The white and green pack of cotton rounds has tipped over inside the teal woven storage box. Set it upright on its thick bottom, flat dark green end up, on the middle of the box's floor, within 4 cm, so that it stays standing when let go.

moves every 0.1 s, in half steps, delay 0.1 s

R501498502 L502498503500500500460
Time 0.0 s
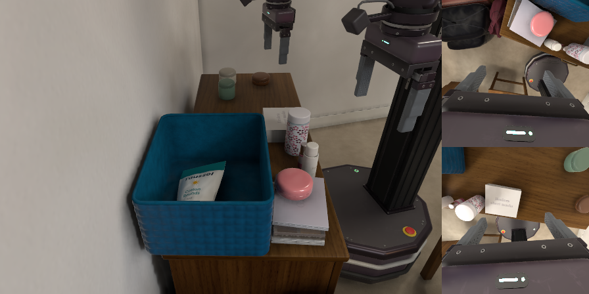C536 R537583475500600500479500598110e603536536 L565568369500600500479500598110e632537425

L491500507498510501460
L472502517497524502460
L459502522498532504460
L456502525497534505461
L459504525495536504500
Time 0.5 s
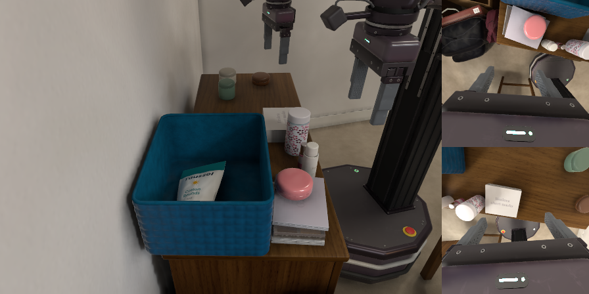C536 R537583475500600500479500598110e603536536 L558569372498600499498501600072e630537426

L460504524495536504500
L459504522497534505500
L457504524498534504500
L459502525498536504500
L459504525497536505500
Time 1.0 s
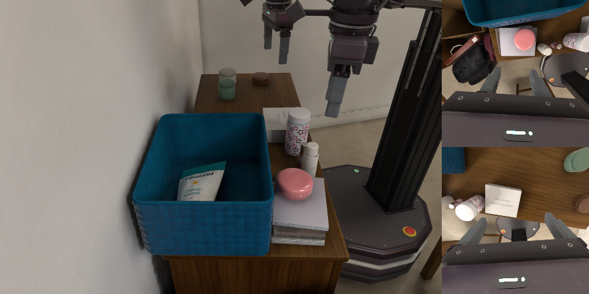C536 R537583475500600500479500598110e603536536 L547571378494600497528504596054e625536428

L457504524497534505500
L459504522497534505500
L460504524497534505500
L459502525497534505500
L459502525495536504500
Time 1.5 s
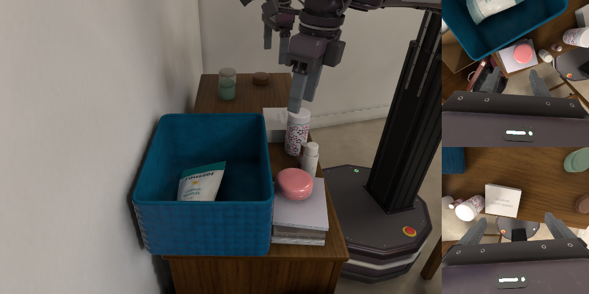C536 R537583475500600500479500598110e603536536 L534573384489599497561509579054e619535429

L459504525495536504500
L460504524498534504500
L459502525498534504500
L459502525497534505500
L460504524497534505500
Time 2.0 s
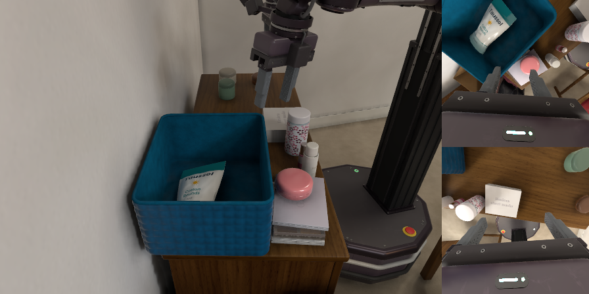C536 R537583475500600500479500598110e603536536 L523574390485599499582513556054e613533429

L460504524497536505500
L459504525497536505500
L459502525498534504500
L460502524498534504500
L460502524497534505500
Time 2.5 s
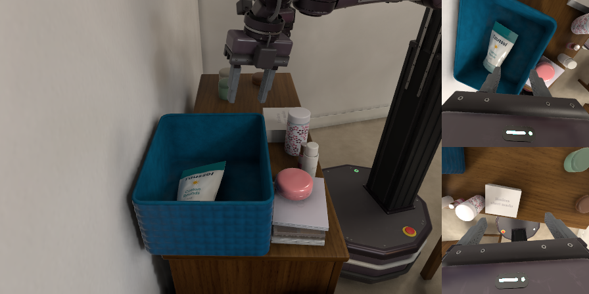C536 R537583475500600500479500598110e603536536 L510576397481598502596518522054e605529428

L460504524497534505500
L460502524497534505500
L459502525497534505500
L472502520497526502500
L490498510498512501500
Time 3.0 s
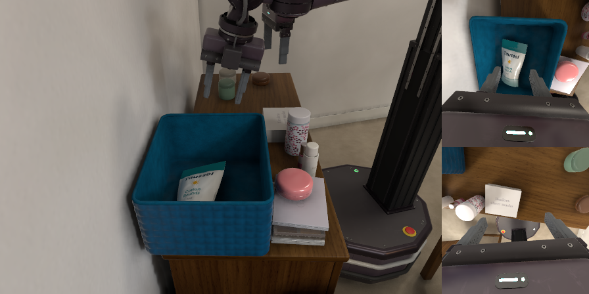C536 R537583475500600500479500598110e603536536 L499577403478597506597522492054e597523425

hold
hold
hold
hold
hold
L501498504
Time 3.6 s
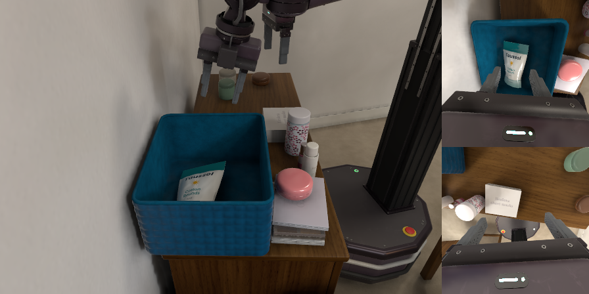C536 R537583475500600500479500598110e603536536 L497577404478597506597523487054e596522424

hold
L502496503
hold
hold
R502500503 L502500503
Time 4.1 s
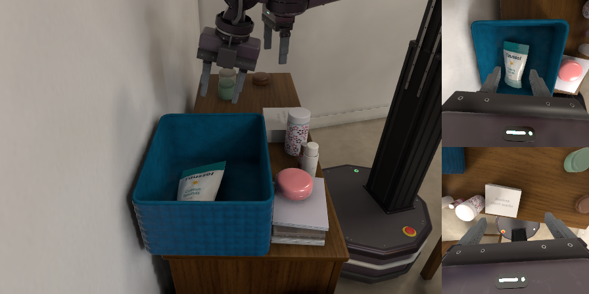C536 R537583475500600500479500598110e603536536 L497577404478597506597523487054e596522424

R502508503e498508497 L502506503e496506501
R502522503e498522497 L504520502e496520501
R501536502e498534497 L502534503e496532498
R501546502e498540497 L501544502e495536497
R501550502e498540497 L501550502e496536495
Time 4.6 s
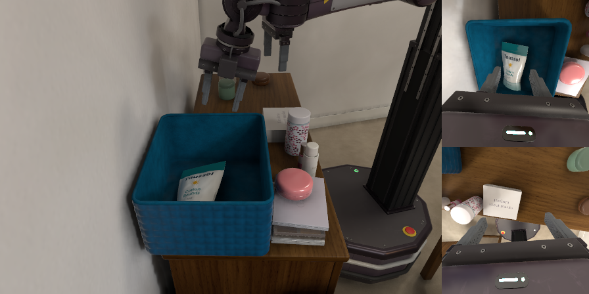C536 R537589475500600500479500598110e604541536 L497583404478597506597523487054e596527425

R501544502e498538497 L501544502e496536495
R501536502e498538497 L502536503e495536497
R502534503e498540497 L502532503e495536497
R502538503e498540497 L502536503e495536497
R501540502e495540497 L501538502e495536497
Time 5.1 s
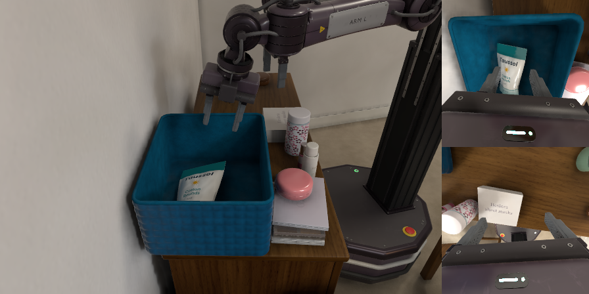C536 R537601475500600500479500598110e604552536 L497596404478597506597523487054e596538424

R501540502e495540497 L501538502e496536498
R501540502e498540497 L504538502e496536498
R501534502e498538497 L504534502e496536498
R501520502e496536495 L502522503e494532499
R501506502 Le494514499
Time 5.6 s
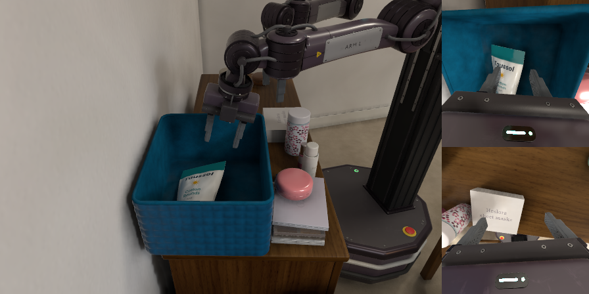C536 R537612475500600500479500598110e604563536 L498606404478597506597523487054e596550424

hold
hold
hold
hold
L497528502
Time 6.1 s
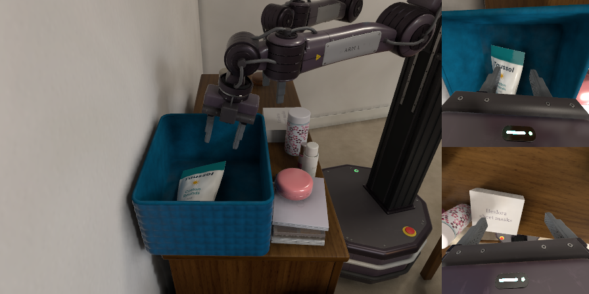C536 R537612475500600500479500598110e603566536 L497607404478597506597523487054e596552425

L491556505
L489568506
L489564506500498503500
L489552506499498506500
L488538504499500508500
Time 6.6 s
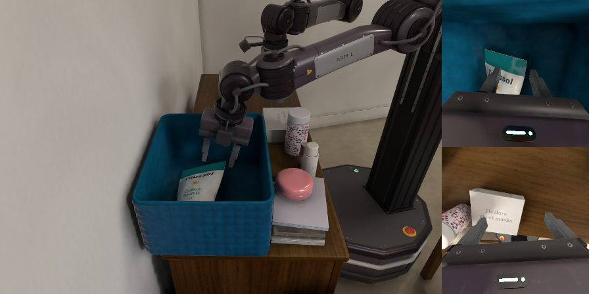C536 R537612475500600500479500598110e603566536 L494623405477597506597523488054e593549422

L484528505501498517500
L478518507503494523500
L476512509502490529500
L476506509502490532500
L487502506502494522500
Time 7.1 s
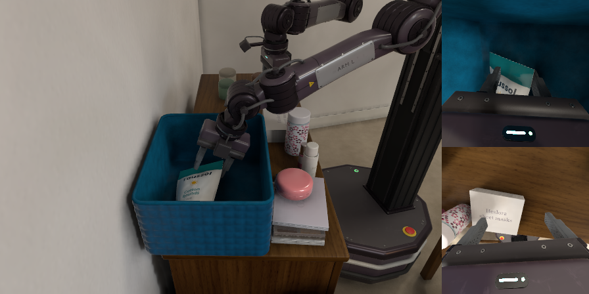C536 R537612475500600500479500598110e603566536 L488629406458591506591542493054e594550422

hold
hold
hold
L502498503500500500460
L502496503500500500460
L502496503500500500460
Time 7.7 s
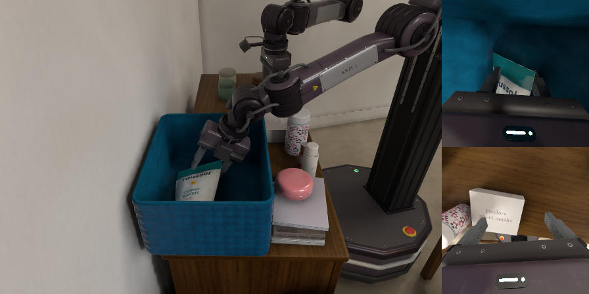C536 R537612475500600500479500598110e603566536 L487629406453588506588548495054e596552423

hold
L502498503500500500460
L501496502500500500468
L506502501
hold
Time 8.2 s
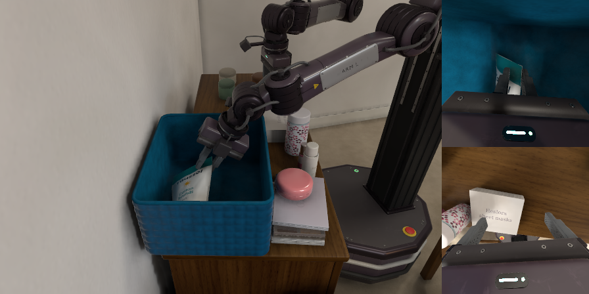C536 R537612475500600500479500598110e603566536 L486627407450587506587550495020e596552423

L510508503
L508500501
L510490503
L511480504
L511472504e499502508
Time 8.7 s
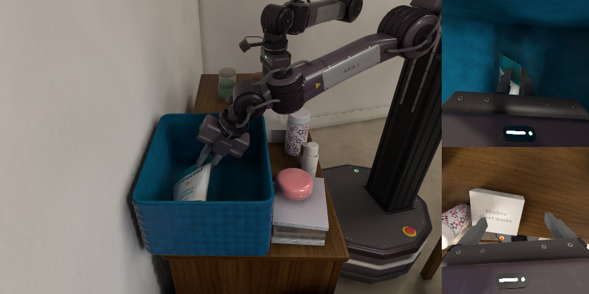C536 R537612475500600500479500598110e603566536 L486625406450586506586551495015e598553423

L511468504
L508478504
L508496504
L507504502
L507504502498500494500
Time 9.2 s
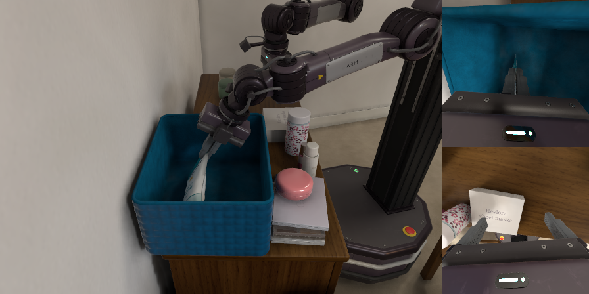C536 R537612475500600500479500598110e603566536 L486618407451587506587550496002e599555425

hold
hold
L510484497501500494508
L513462490
L507446487499502498500
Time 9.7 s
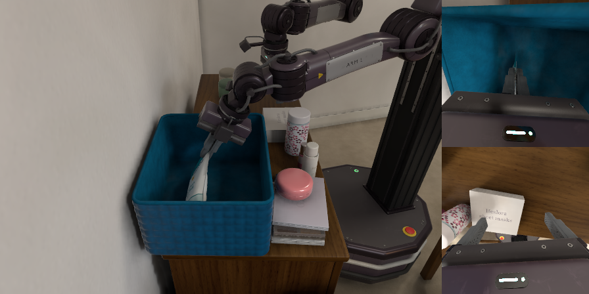C536 R537612475500600500479500598110e603566536 L487616406453588506588547496002e600555425

L507446487
L507448489
L507448489
L507448489499500498500
L507450489
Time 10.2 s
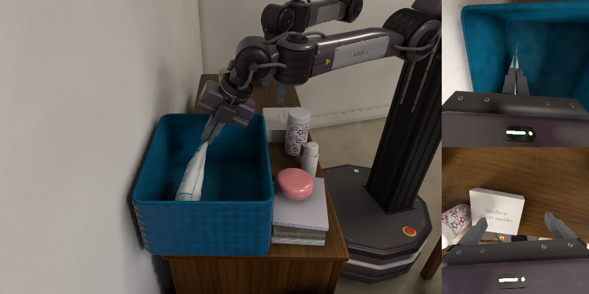C536 R537612475500600500479500598110e603566536 L489603403454588506588547495002e600555425

L505468496
L503488500
hold
hold
L501498502500500500492
L501496502
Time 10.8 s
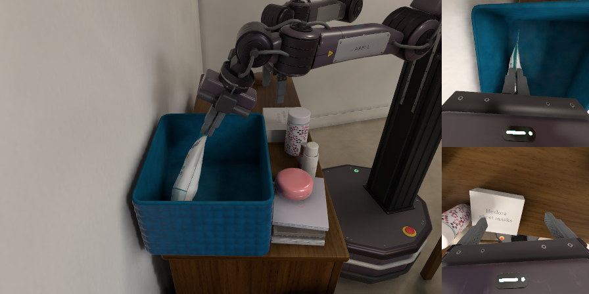C536 R537612475500600500479500598110e603566536 L489597401454589505589546495002e599555425

L503482500503498500500
L504468499507494499500
L504470492514486499500
L506484488523480497500
L509490485526476497500
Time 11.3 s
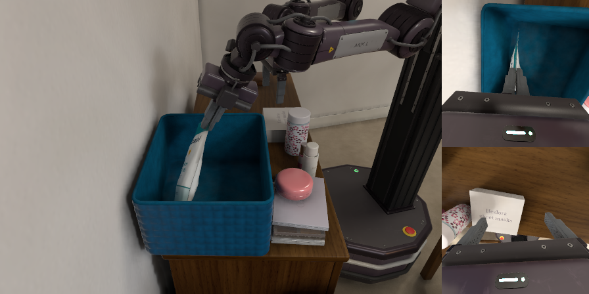C536 R537612475500600500479500598110e603566536 L490592399455589510589545506002e597553427

L509490485523476497500
L509490485523476497500
L507490487526478497500
L507490487526478497500
L507488487525476496500
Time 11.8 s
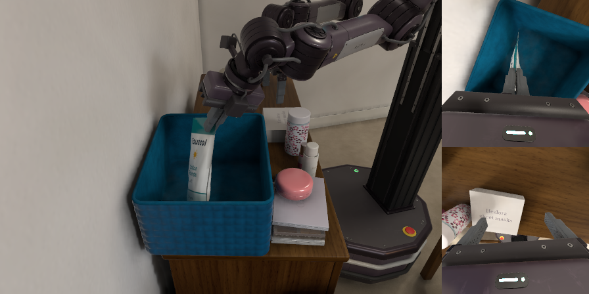C536 R537612475500600500479500598110e603566536 L492590395454586523586536536002e592550431

L507490487525476496500
L507488487526476497500
L509488485526476497500
L506488485525478496500
L507490487525478496500
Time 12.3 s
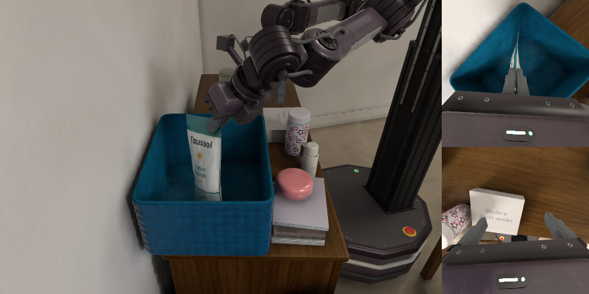C536 R537612475500600500479500598110e603566536 L493588390451581533575520563002e587546432

L506488485525476496500
L506488485526476497500
L506488485523478497500
L505492493514488499500
L503496500503496500500
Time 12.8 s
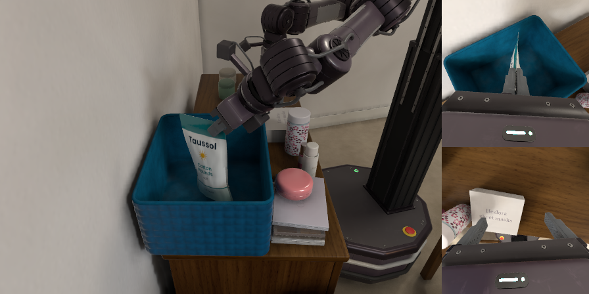C536 R537612475500600500479500598110e603566536 L494586385446574541561501579002e584542431

hold
L502496503500500500500
L504498502501500502500
L508510497507500509500
L513522494514500517500
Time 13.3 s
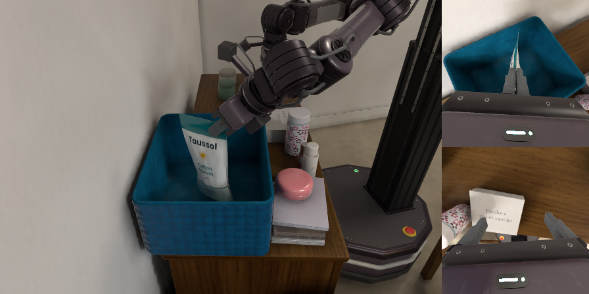C536 R537612475500600500479500598110e603566536 L494586385445572541560500580002e583541431

L510518497511500514500
L504510502
L502508503
L504510502
hold
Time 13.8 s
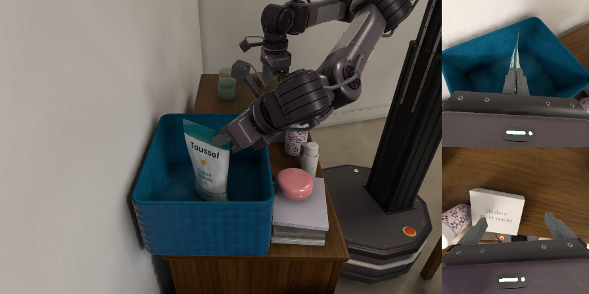C536 R537612475500600500479500598110e603566536 L496591384440565546560500580002e583541429

hold
L502496503
hold
L502498503501500502540
L501496502501500502540
L501496502500500500540
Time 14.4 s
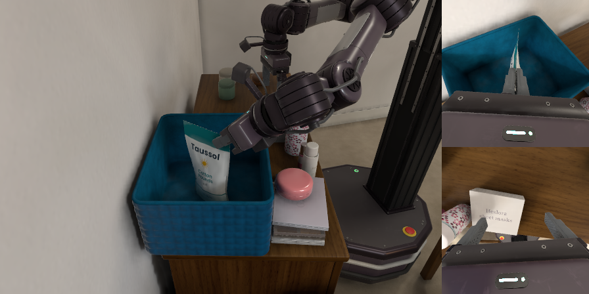C536 R537612475500600500479500598110e603566536 L496592384440565546560500580002e583541429

L502496503500500500540
L502498503500500500540
L502498503500500500530
hold
hold
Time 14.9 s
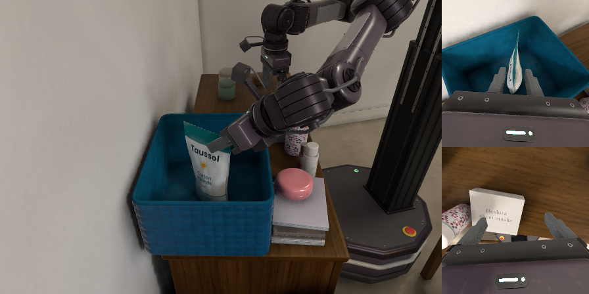C536 R537612475500600500479500598110e603566536 L496592384440565546560499580042e583541429

L504496502
L509488498
L515476493501500502500
L524456486505500506500
L529438479508500514500
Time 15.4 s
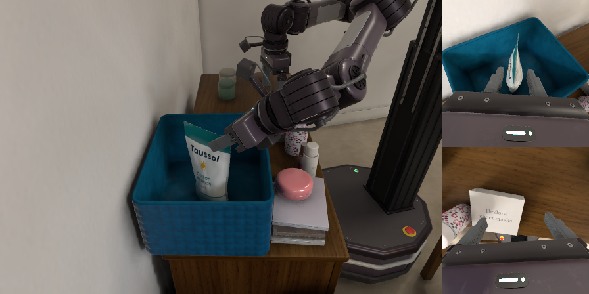C536 R537612475500600500479500598110e603566536 L498589383439564547560499580044e583540430

L531428478511500517500
L531430481512500516500
L520454489507502509500
hold
hold
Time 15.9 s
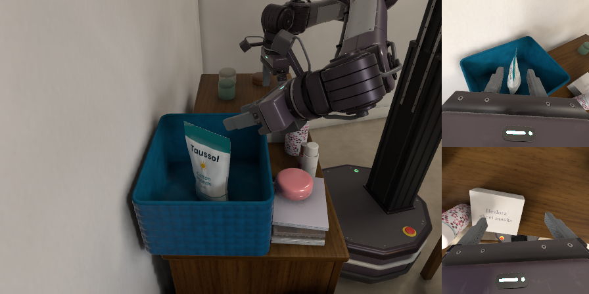C536 R537612475500600500479500598110e603566536 L505574378432552551560500580044e577532430

L502498503
hold
hold
hold
hold
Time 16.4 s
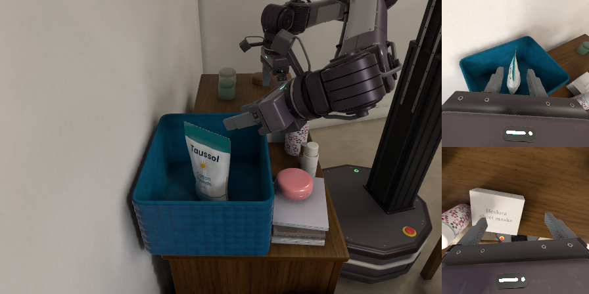C536 R537612475500600500479500598110e603566536 L505574378432552552561500580044e577532430

hold
hold
hold
hold
hold
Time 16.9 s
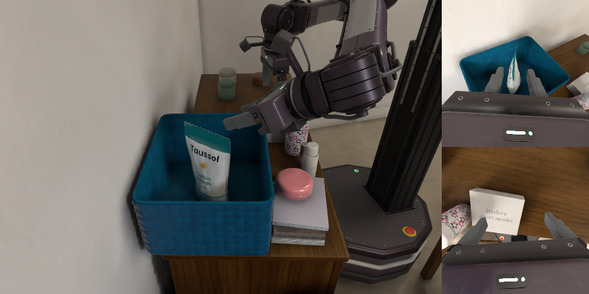C536 R537612475500600500479500598110e603566536 L505574378432552552561500580044e577532430

done
